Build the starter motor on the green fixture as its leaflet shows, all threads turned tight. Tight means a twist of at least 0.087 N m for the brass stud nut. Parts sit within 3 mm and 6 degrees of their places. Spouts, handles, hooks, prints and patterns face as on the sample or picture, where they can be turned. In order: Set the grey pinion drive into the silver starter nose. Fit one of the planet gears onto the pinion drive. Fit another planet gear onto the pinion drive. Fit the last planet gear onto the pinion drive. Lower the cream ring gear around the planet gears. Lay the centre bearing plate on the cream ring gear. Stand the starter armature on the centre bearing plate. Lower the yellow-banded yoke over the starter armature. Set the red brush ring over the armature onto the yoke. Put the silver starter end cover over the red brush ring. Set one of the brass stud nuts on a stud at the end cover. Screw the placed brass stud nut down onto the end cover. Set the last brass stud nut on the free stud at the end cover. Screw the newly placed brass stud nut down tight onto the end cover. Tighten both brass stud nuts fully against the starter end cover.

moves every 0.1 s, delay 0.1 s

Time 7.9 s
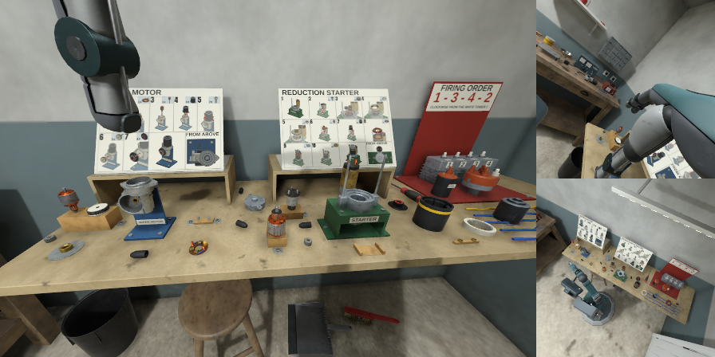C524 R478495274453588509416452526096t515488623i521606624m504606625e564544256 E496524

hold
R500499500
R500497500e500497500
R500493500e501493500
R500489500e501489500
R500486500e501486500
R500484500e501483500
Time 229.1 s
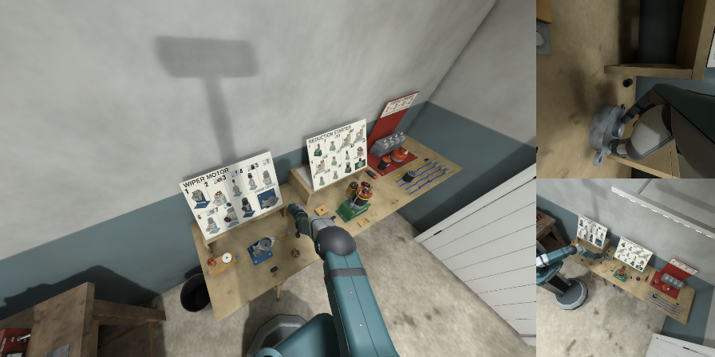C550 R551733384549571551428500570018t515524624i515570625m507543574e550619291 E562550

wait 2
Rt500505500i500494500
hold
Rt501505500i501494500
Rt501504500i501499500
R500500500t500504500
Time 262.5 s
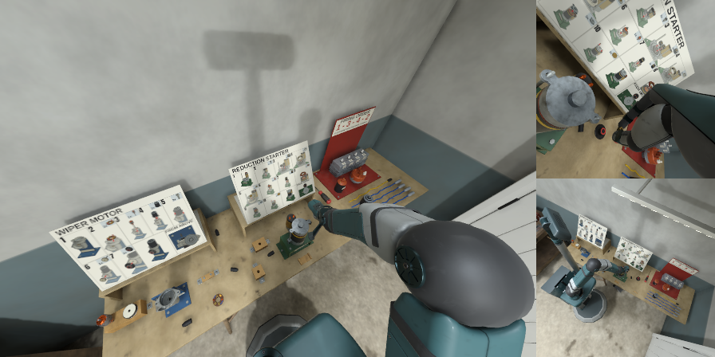C550 R555676343529595513462499593000t516537624i516558625m507544565e554553261 E562550

R491507499
hold
hold
R499500499
hold
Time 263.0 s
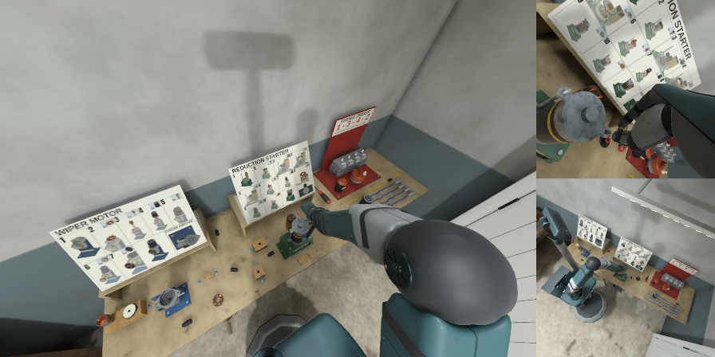C550 R552678342528595513460499592000t515537624i516558625m507544565e553553262 E562550

hold
R500502499501499500500
R501505497
R501506497
R500505499500500500500
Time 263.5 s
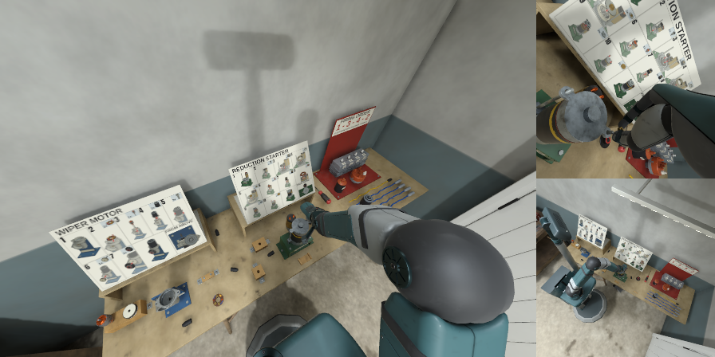C550 R552679342529595514460499592000t515537624i516558625m507544565e553554263 E562550

R500505500
R500505500
hold
hold
hold
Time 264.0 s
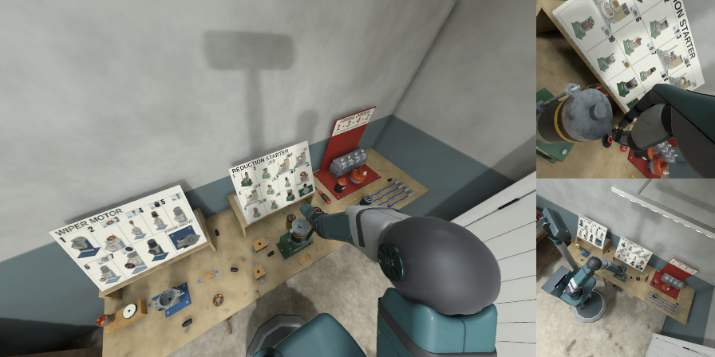C550 R552681342529595514460499592000t515537624i516558625m507544565e553555264 E562550

hold
hold
R500501500
R500502500
R500502500
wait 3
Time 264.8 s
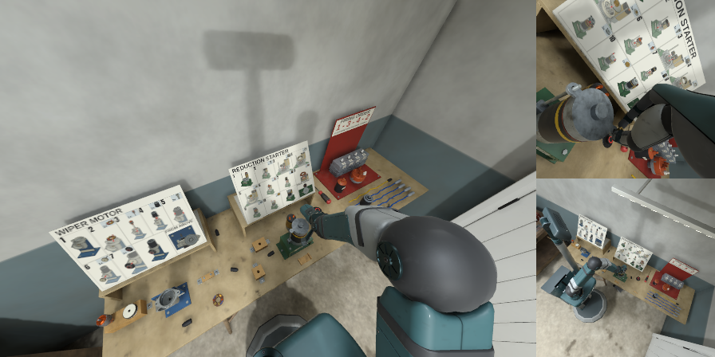C550 R552682342529595514460499592000t515537624i516558625m507544565e552556264 E562550

R500502500500499499500
R500504500
R500504500500500500500
R500503500
hold
hold
